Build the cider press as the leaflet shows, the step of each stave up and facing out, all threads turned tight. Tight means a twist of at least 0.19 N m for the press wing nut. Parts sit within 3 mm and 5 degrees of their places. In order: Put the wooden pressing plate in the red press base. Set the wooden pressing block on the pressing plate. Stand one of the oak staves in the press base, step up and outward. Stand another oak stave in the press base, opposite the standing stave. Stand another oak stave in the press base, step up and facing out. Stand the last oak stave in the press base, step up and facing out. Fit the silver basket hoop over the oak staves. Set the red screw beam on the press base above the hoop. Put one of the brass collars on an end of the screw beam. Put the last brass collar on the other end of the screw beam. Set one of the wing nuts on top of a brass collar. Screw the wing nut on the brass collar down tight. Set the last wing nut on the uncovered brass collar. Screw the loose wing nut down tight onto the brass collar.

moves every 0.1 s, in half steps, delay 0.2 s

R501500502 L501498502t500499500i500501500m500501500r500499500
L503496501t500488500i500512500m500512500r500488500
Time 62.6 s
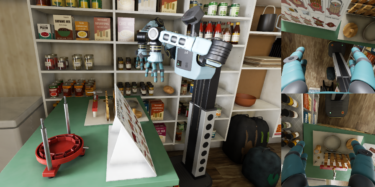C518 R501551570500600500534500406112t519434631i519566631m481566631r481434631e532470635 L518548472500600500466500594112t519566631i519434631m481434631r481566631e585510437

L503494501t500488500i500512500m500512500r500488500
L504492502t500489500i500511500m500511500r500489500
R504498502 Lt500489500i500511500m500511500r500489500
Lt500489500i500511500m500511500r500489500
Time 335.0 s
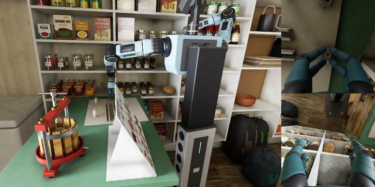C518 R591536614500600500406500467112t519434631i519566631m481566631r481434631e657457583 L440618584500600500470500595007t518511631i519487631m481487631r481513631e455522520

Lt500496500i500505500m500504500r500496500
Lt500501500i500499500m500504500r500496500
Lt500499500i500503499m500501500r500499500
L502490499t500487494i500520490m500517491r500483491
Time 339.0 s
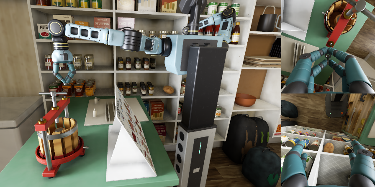C518 R591536614500600500406500467112t519434631i519566631m481566631r481434631e657457583 L414546434500600501416501445000t518506630i519493631m481493630r481506630e489502449

hold
hold
hold
L500512500497498499500
L497530499
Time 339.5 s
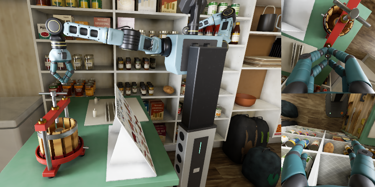C518 R591536614500600500406500467112t519434631i519566631m481566631r481434631e657457583 L413545432500600501418500443000t518506630i519493631m481493630r481506630e487501450

L497554499
L500570500
L502566499
L503552501
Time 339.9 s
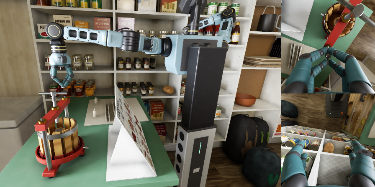C518 R591536614500600500406500467112t519434631i519566631m481566631r481434631e657456583 L413551432500600499418500443000t518506630i519493631m481493630r481506630e487503450

L503536501
L503524501500508500500
L503514501500548500500
L503504498500592500500e500508500
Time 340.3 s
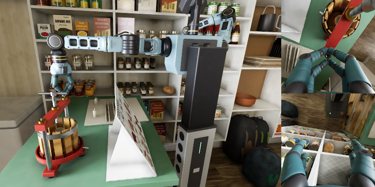C518 R591536614500600500406500467112t519434631i519566631m481566631r481434631e657457583 L413560432500600499418500443000t518506630i519493631m481493630r481506630e487506449

L502504496500624500500
L502504496500638500500
L502504496500644500500
L502504496500646500500e499508498
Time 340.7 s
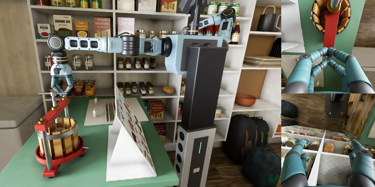C518 R591536614500600500406500467112t519434631i519566631m481566631r481434631e657456583 L413561432500600499401500490000t518506630i519493631m481493630r481506630e487507449

L502504496500646500500
L502504496500638500500
L502500496500600500500
L502496496
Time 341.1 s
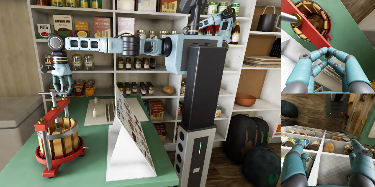C518 R591536614500600500406500467112t519434631i519566631m481566631r481434631e657456583 L413561432500600499425500566000t518506630i519493630m481493630r481506630e487508449

L502494496500522500500
hold
hold
hold
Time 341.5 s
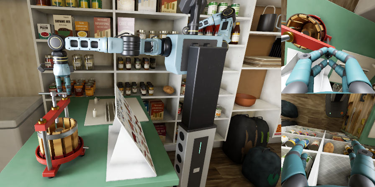C518 R591536614500600500406500467112t519434631i519566631m481566631r481434631e657456583 L413561432500600499451500587000t518506630i519493630m481493630r481507630e488507449

L502496496t500481489i500532478m500530480r500471481
Lt500493497i500512495m500511495r500489495
L501484497t500501500i500499500m500499500r500501500
L501472497499496498500t500503500i500497500m500497500r500503500
L496468498492474503500t500504499i500495499m500495499r500504499
L494474499483448507500t500517500i500482500m500482500r500517500
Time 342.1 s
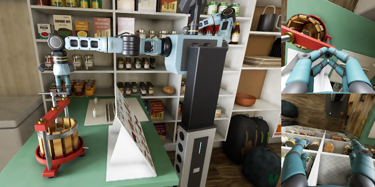C518 R591536614500600500406500467112t519434631i519566631m481566631r481434631e657456583 L413560432500600499452500588001t518508631i519491631m481492631r481509631e488507449

L491482501473422511500t500521500i500480500m500480500r500520500e504486499
L487488502469406514500t500516501m500484501r500516501e493484505
L482492502467396515500e482488512
L481494504465394516500i500497500
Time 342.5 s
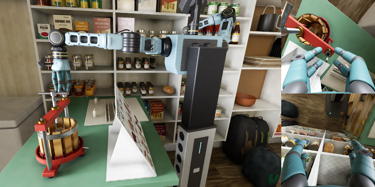C518 R591536614500600500406500467112t519434631i519566631m481566631r481434631e657456583 L411556432498599489427506568035t518526631i519475631m481475631r481525631e488504449

L479494502464392515500
L479496502464394515500
L484498501470408513500
L489502502476428511500
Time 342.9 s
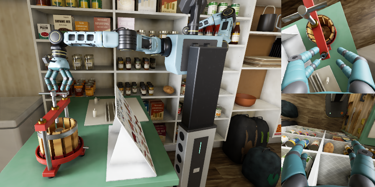C518 R591536614500600500406500467112t519434631i519566631m481566631r481434631e657456583 L408555432503595469401507512044t518530631i519470631m481470631r481529631e484502452

L496514501486454507500
L503522498e487516509
L530520491
L555512484
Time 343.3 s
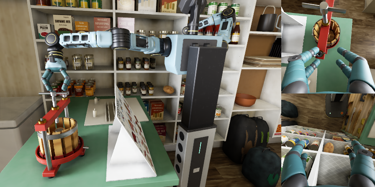C518 R591536614500600500406500467112t519434631i519566631m481566631r481434631e657456583 L405556432512591460404500472044t518530631i519470631m481470631r481530631e476501458

L552504460
L529500439500500500500
L487498434
L452500448
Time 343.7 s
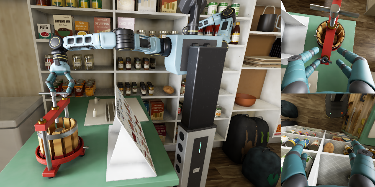C518 R591536614500600500406500467112t519434631i519566631m481566631r481434631e657457583 L412558428512591459404500471044t518530631i519470631m481471631r481530631e481502453

L432500486
L431500523
L456500556m500502500
L489498573
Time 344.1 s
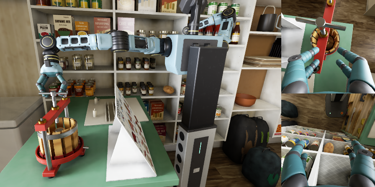C518 R591536613500600500406500467112t519434631i519566631m481566631r481434631e657456583 L405559421513591460404501470044t518530631i519470631m481468631r481530631e474504460

L529498565m500502500e543488456
L563498542e565486436
L575498504e573488436
L571500469e564492449
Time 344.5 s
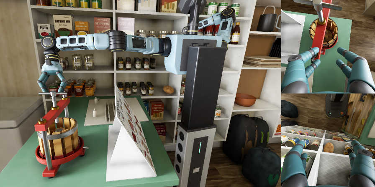C518 R591536614500600500406500467112t519434631i519566631m481566631r481434631e657457583 L403559431512590459404500471044t518530631i519470631m481472631r481530631e471503462

L542500440m500498500e534498475
L506500428m500497500e497508502
L466500439
L439500464
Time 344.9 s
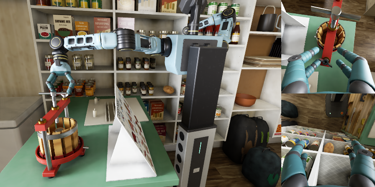C518 R591536614500600500406500467112t519434631i519566631m481566631r481434631e657457583 L412559426512591459404499471044t518530631i519470631m481471631r481530631e482502453

L431500506
L442498542
L473498567
L509498574m500502500
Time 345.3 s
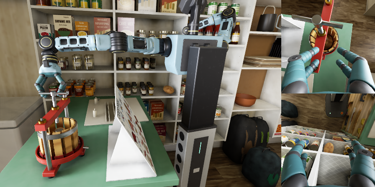C518 R591536614500600500406500467112t519434631i519566631m481566631r481434631e657457583 L403559421513591460404501471044t518530631i519470631m481468631r481530631e472505461

L548498552m500502500e555486443
L573498525
L575498483
L559500452m500498500
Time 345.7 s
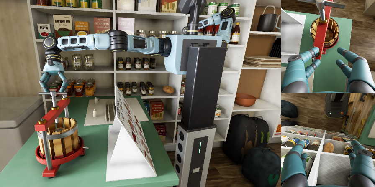C518 R591536614500600500406500467112t519434631i519566631m481566631r481434631e657457583 L404559432512590459404500471044t518530631i519470631m481471631r481530631e473503461

L524500433
L486500430m500497500
L450500452
L430500482
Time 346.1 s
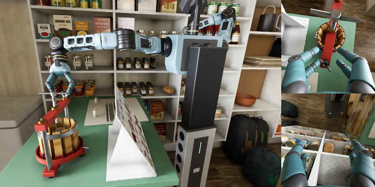C518 R592536614500600500406500467112t519434631i519566631m481566631r481434631e657456583 L412559425512591459404500471044t518530631i519470631m481470631r481530631e482502453

L435500525
L455500558m500502500
L494498572
L531498566m500503500e544488455
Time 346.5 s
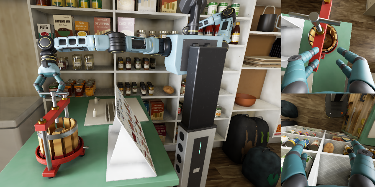C518 R591536614500600500406500467112t519434631i519566631m481566631r481434631e657456583 L402559423513591460404501471044t518530631i519470631m481468631r481530631e470505463

L563498539
L578498505
L567498467
L543500439m500498501
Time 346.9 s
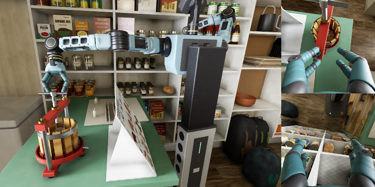C518 R591536614500600500406500467112t519434631i519566631m481566631r481434631e657457583 L406559432512590459404499471044t518530631i519470631m481472631r481530631e474503459

L503500430m500497501
L466500436
L439500467
L431500498
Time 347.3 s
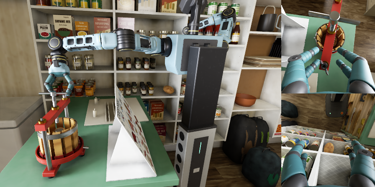C518 R592536614500600500406500467112t519434631i519566631m481566631r481434631e657456583 L412559423512591460404500471044t518530631i519470631m481470632r481530631e481502453

L455500519
L484496523m500502499
L504484517
L511472509499496503500t500494500i500506500m500507499r500494500
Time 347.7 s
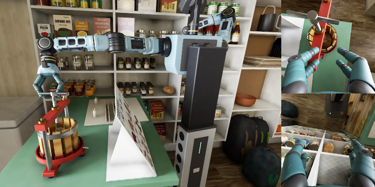C518 R591536614500600500406500467112t519434631i519566631m481566631r481434631e657456583 L402560422513591460404501471044t518530631i519470631m481468632r481530631e469505464

L514470507506474508500t500488500i500512500m500512500r500488500
L518478509510448515500t500488500i500512500m500512500
L522488514516420523500t500496499i500507499m500507499r500493499e499510498
L525494519519404528500t500487495i500521492m500521492r500479492
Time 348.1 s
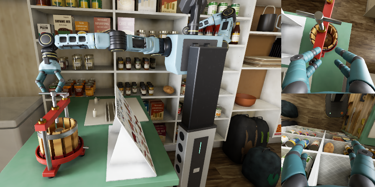C518 R591536614500600500406500467112t519434631i519566631m481566631r481434631e657456583 L403556424513591462407498464028t518522631i519477631m481477631r481522631e471503463

L531496520521394531500t500495499i500507498m500507498r500493498
L535496520521390531500t500488496i500516493m500516493r500484493
L538496520523390533500t500505503i500492504m500492504r500509504
L535496520523394530500
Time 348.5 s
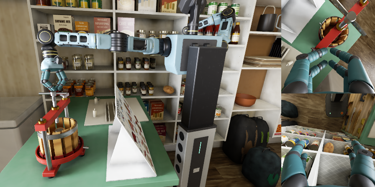C518 R591536614500600500406500467112t519434631i519566631m481566631r481434631e657456583 L407555428514597479440491420004t518512629i519491627m481491627r481509628e473505461

L530496519520410525500r500510504
L522498514516430520500e551524465
L514498510511458512500e534518479
hold
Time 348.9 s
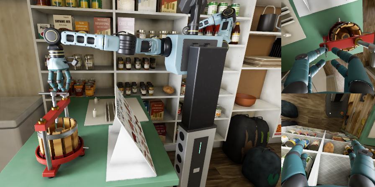C518 R591536614500600500406500467112t519434631i519566631m481566631r481434631e657457583 L412555431503600496495496400015t518516631i519485631m481484631r481516631e483506452

Li500499500
hold
hold
L504512499500504500500
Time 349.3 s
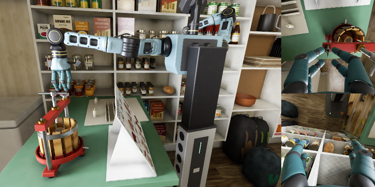C518 R591536614500600500406500467112t519434631i519566631m481566631r481434631e657456584 L413555432500600500509500400017t518517631i519483631m481483631r481517631e487508449

L506524501500506500500
L504534502500506500500
L503534501t500494500i500505500m500505500r500495500
L503526501
L503516501t500494500i500505500m500505500r500495500
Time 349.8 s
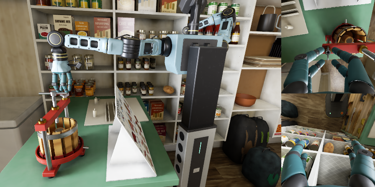C518 R591536614500600500406500467112t519434631i519566631m481566631r481434631e657456583 L413558432500600500506500400017t518517631i519483631m481483631r481517631e488510449

Lt500494500i500505500m500505500r500495500
L503500501500508500500t500494500i500505500m500505500r500495500
L503498501500540500500t500497500i500505500m500505500r500495500
L503498501500578500500t500500499i500501500m500506500r500495500
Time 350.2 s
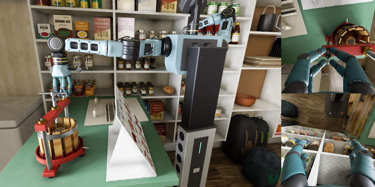C518 R591536614500600500406500467112t519434631i519566631m481566631r481434631e657456583 L413562432500600500506500400004t518509632i519489631m481489631r481511631e488511449

L503500501500606500500t500492496i500510495m500509496r500491496e496500501
L503500501500618500500t500481490i500526485m500524486r500475485
L503500501500620500500t500473483i500538472m500536472r500463471
L503498501500622500500t500472481i500540468m500538468r500461467
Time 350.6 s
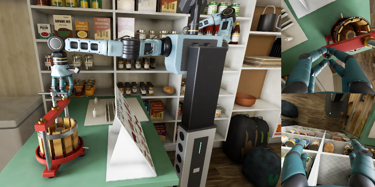C518 R591536614500600500406500467112t519434631i519566631m481566631r481434631e657456584 L413562432500600500471500404001t518507631i519490632m481492632r481509632e488511449

L503498501500622500500e498500501
L503498501500624500500
L503498501500624500500
L503498501500622500500
